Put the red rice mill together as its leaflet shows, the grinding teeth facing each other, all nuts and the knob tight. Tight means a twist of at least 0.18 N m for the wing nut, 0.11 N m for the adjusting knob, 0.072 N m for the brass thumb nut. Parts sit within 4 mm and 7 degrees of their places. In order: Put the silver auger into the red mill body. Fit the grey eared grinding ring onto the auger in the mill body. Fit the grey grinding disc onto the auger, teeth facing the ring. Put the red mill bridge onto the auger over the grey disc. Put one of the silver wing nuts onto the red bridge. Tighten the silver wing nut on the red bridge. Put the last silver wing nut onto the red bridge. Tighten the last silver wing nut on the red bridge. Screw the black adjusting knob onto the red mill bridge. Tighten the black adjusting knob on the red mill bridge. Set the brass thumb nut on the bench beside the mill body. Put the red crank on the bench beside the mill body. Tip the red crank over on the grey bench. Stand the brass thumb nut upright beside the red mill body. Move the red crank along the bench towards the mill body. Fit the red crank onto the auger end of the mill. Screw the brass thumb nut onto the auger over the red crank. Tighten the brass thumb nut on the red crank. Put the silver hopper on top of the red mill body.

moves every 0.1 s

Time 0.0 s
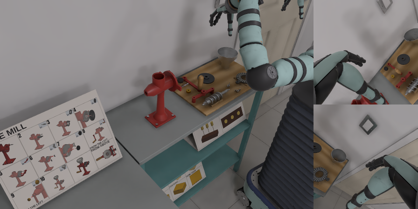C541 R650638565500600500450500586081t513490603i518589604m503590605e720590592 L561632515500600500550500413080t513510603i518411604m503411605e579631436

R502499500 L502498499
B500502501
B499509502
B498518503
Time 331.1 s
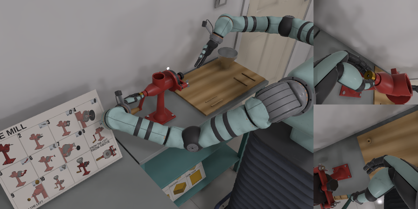C541 R545685536443531424495591540059t512504604i520576605m505575605e647653559 L481690483578501563552444436016t510475604i520446605m505446605e531690424

R481508479485511501500
R482507480485511501500
R483505481485510501500
R485505483485510501500
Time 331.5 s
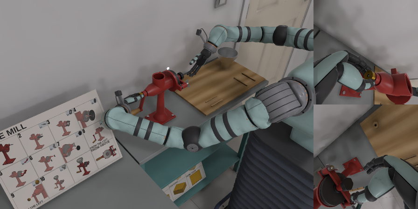C541 R536688527431513428500598518059t512504604i520576605m505575605e641661553 L481690483578501563552444436016t512475604i519446605m505447605e531690424

R486503484486511501500e492521485
R484501483489509501500
R481501481492506501500
R480500481
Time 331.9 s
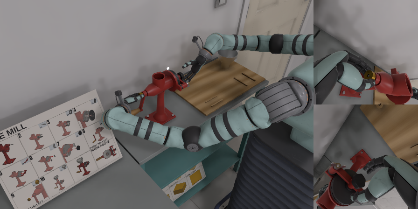C541 R527689520423501437500600501059t512504604i520576605m505575605e636668546 L481690483578501563552444436016t512475604i519446605m505447605e531690424

R483498484
R487498488
R491498491
R495497494
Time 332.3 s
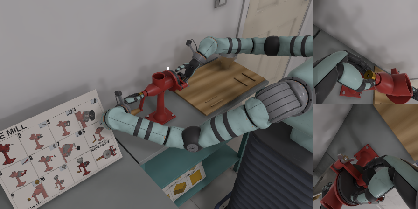C541 R520689514422500437500600500059t512504604i520576605m505575605e629666541 L481690483578500563552444436016t512475604i519446605m505447605e531690424

R497498496
R499498497
R501498499
hold
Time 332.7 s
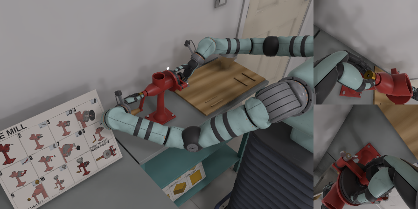C541 R519689513422500437500600500059t512504604i520576605m505575605e628666540 L481690483578501563552444436016t512475604i519446605m505447605e531690424

hold
hold
hold
R503498499
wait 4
R501498499
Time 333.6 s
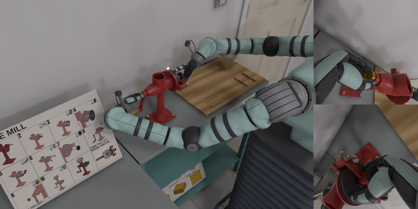C541 R519689513422500437500600500059t512504604i520576605m505575605e628666540 L481690483578501563552444436016t512475604i519446605m505447605e531690424

R499498498
R499498497
R500497497
hold
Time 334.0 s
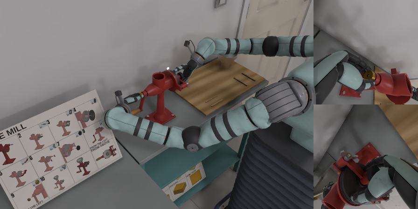C541 R518689513422500437500600500060t512503604i520576605m505575605e627666539 L481690483578501563552444436016t512475604i519446605m505447605e531690424

hold
Rm500500501
R500498497 L502497500501500500500
L502497500505500503500
L502497500509500507500
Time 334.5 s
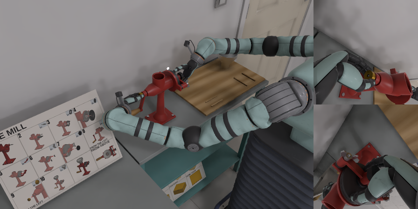C541 R518689513422501437500600501060t512503604i520576605m505575605e627665539 L481690483578500563554449433016t512475604i519446605m505447605e532690424

R499497496m500501501 L502497500512500510500e505504511
L502497500514500511500
L502497500515500512500
L502497500516500513500
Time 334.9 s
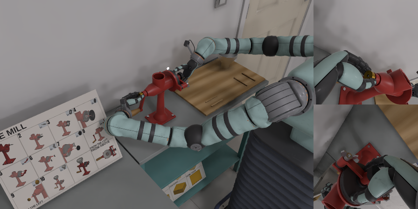C541 R518689513422501437501600501060t512503604i520576605m505575605e627665539 L481690483578500563561474425016t515475604i518446605m505447605e534692428

R500498497 L502498500517500513500t500486496i500509498m500507497
L502498499517500513500t498488496i500508498m500506497
R499498496t501500500 L502497499515500513500t497486496m500507497
Rm500502502 L502497500514500511500t497484495i499509497m500508497
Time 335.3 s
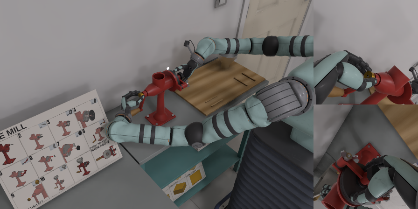C541 R518689513422501437501600501060t512503604i520576605m505575605e627665539 L481690483578501563563501422016t517475604i519447605m505447605e535692431

R499497496t501501501 L502498500509500506500t496483495i499510497
Li499509497
Lt495483494m500509496
Rm500503501
Rt500500499i500496500m500498500 Lt496488496i499506498m500507497
Rt500502500i500495501m500496500 Lt498496499i500502499m500502499
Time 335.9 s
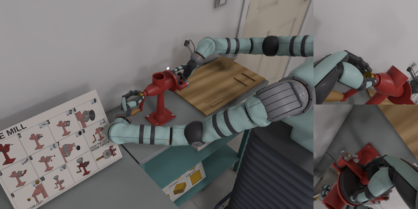C541 R518689513422501437501600501059t513503605i520575605m505575605e627665539 L481690483578500563563510423015t517475604i520448605m504446605e534692431

Lt500501500i500499500m500499500
Rt500507500i500496500m500496500 Lt500501500i500499500m500499500
Rt500516500i500493500m500492500 Lt500502500i500498500m500498500
Rt501524498i500489499m500488498 Lt499502500i500498500m500498500
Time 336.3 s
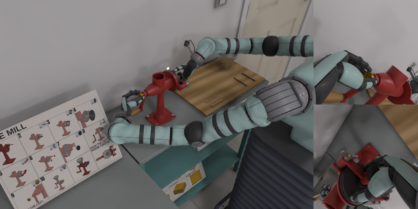C541 R518689513422501437501600501058t513503605i520572605m505574605e627665539 L482690483578500563563510423018t518476604i520446605m504444605e535692431

Lt499506500i500494500m501494500
Rm500494499 L500499499t497511500i500489500m501488499
Rt500517499i499496500m500499500 Lt497510500i500490500
Rt500511499i500499500m500501500 Lt497507500i500493500m501494500
